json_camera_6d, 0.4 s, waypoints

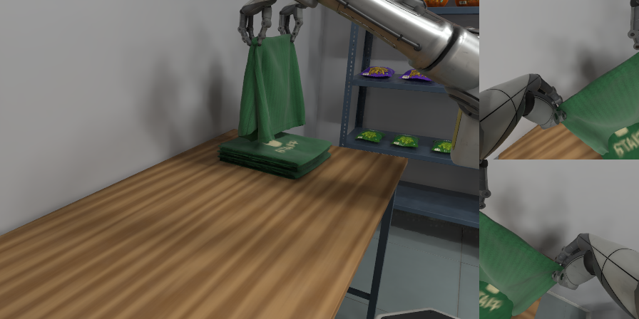R 178 -427 1293, 0 93 35, -82 -20 53, 4, tips 17 43 133, 26 63 135, 7 64 136, -11 57 131. L 52 -362 1125, 0 93 36, 82 21 -53, 5, tips 18 -44 133, 24 -65 135, 6 -66 135, -11 -60 132. Base. Camera 475, 0 -93 -36
{"right": {"position": [0.178, -0.427, 1.293], "rotation": [-0.570, 0.290, -0.769, -0.821, -0.205, 0.532], "gripper": 0.004, "thumb": [0.017, 0.043, 0.133], "index": [0.026, 0.063, 0.135], "middle": [0.007, 0.064, 0.136], "ring": [-0.011, 0.057, 0.131]}, "left": {"position": [0.052, -0.362, 1.125], "rotation": [0.573, -0.295, 0.765, 0.819, 0.208, -0.534], "gripper": 0.005, "thumb": [0.018, -0.044, 0.133], "index": [0.024, -0.065, 0.135], "middle": [0.006, -0.066, 0.135], "ring": [-0.011, -0.060, 0.132]}, "base": [0.000, 0.000, 0.000]}

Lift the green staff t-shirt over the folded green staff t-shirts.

{"right": {"position": [0.176, -0.426, 1.292], "rotation": [-0.571, 0.293, -0.767, -0.821, -0.204, 0.534], "gripper": 0.000, "thumb": [0.018, 0.057, 0.128], "index": [0.023, 0.052, 0.131], "middle": [0.006, 0.058, 0.133], "ring": [-0.011, 0.057, 0.131]}, "left": {"position": [0.050, -0.361, 1.124], "rotation": [0.574, -0.297, 0.763, 0.819, 0.207, -0.535], "gripper": 0.000, "thumb": [0.019, -0.058, 0.128], "index": [0.023, -0.054, 0.132], "middle": [0.006, -0.060, 0.133], "ring": [-0.011, -0.060, 0.132]}, "base": [0.000, 0.000, 0.001]}
